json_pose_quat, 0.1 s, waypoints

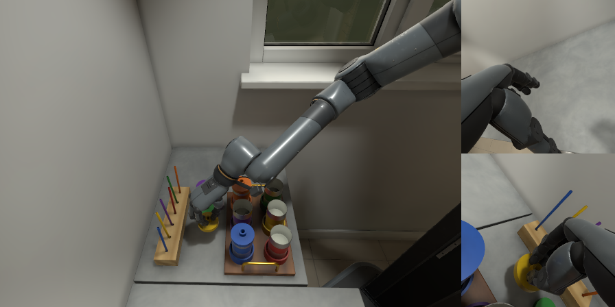R 542 -427 97, 2 0 -100, 100 -9 2, 8, tips 17 32 123, 24 56 124, 6 58 125, -13 40 61. L 429 85 303, 0 0 -100, -100 0 0, 96, tips 17 13 122, 29 -106 123, 6 -107 125, -18 -107 121. Base. Camera 661 -81 686, -35 -64 -69, -87 49 -1
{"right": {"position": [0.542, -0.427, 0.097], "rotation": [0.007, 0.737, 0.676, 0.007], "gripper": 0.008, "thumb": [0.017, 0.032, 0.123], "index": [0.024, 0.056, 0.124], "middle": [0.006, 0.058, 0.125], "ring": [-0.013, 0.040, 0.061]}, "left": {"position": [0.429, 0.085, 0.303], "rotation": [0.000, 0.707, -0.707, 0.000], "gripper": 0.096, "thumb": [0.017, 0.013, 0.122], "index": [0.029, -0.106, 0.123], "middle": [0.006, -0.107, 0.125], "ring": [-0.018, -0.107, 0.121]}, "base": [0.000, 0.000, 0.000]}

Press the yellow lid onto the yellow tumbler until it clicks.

{"right": {"position": [0.533, -0.414, 0.145], "rotation": [0.004, 0.740, 0.673, 0.004], "gripper": 0.000, "thumb": [0.018, 0.045, 0.119], "index": [0.023, 0.050, 0.122], "middle": [0.006, 0.052, 0.122], "ring": [-0.013, 0.040, 0.058]}, "left": {"position": [0.430, 0.084, 0.303]}}
